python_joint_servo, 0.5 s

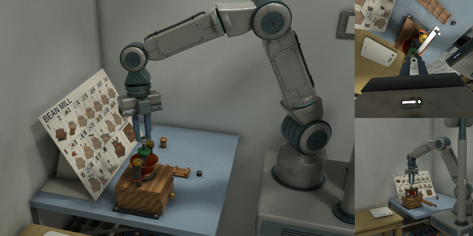R joints -32 19 -16 95 14 71 64, 504 189 221, -10 11 -99, -79 -61 1, 19. Torso joints 432. Camera 169 1090 767, 23 -86 -46, -97 -26 1
arm.servo_j([-0.553, 0.340, -0.273, 1.658, 0.239, 1.231, 1.119])
arm.gripper.move(0.019)
torso.move(0.432)

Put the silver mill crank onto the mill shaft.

arm.servo_j([-0.551, 0.349, -0.270, 1.680, 0.242, 1.200, 1.112])
arm.gripper.move(0.000)
